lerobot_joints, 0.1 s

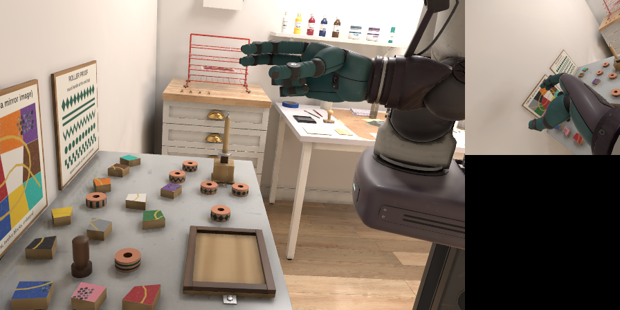R joints -85 8 2 133 88 -88 43, 307 309 410, 80 60 -10, 61 -79 11, 81, tips 15 -2 124, 24 92 126, 6 96 125, -10 40 66, -21 39 60. Torso joints 714. Base. Camera 191 792 453, 27 -91 -33, -94 -32 9
{"j1.pos": -85.0, "j2.pos": 8.2, "j3.pos": 2.3, "j4.pos": 132.6, "j5.pos": 88.1, "j6.pos": -87.7, "j7.pos": 42.5, "grip.pos": 85, "thumb_x.pos": 15.1, "thumb_y.pos": -2.3, "thumb_z.pos": 124.3, "index_x.pos": 23.6, "index_y.pos": 91.7, "index_z.pos": 125.5, "middle_x.pos": 6.0, "middle_y.pos": 96.1, "middle_z.pos": 125.3, "ring_x.pos": -10.0, "ring_y.pos": 39.9, "ring_z.pos": 66.2, "little_x.pos": -21.3, "little_y.pos": 39.2, "little_z.pos": 60.1, "t1.pos": 713.7, "forward.pos": 0.0, "left.pos": 0.0, "turn_left.pos": 0.0}

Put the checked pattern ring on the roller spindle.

{"j1.pos": -80.9, "j2.pos": 12.9, "j3.pos": -0.4, "j4.pos": 128.3, "j5.pos": 86.7, "j6.pos": -83.5, "j7.pos": 43.4, "grip.pos": 69, "thumb_x.pos": 15.1, "thumb_y.pos": 6.5, "thumb_z.pos": 124.3, "index_x.pos": 23.6, "index_y.pos": 87.7, "index_z.pos": 125.6, "middle_x.pos": 6.0, "middle_y.pos": 87.9, "middle_z.pos": 125.4, "ring_x.pos": -10.1, "ring_y.pos": 40.0, "ring_z.pos": 66.8, "little_x.pos": -21.6, "little_y.pos": 38.4, "little_z.pos": 60.6, "t1.pos": 713.7, "forward.pos": 0.0, "left.pos": -0.2, "turn_left.pos": 0.0}
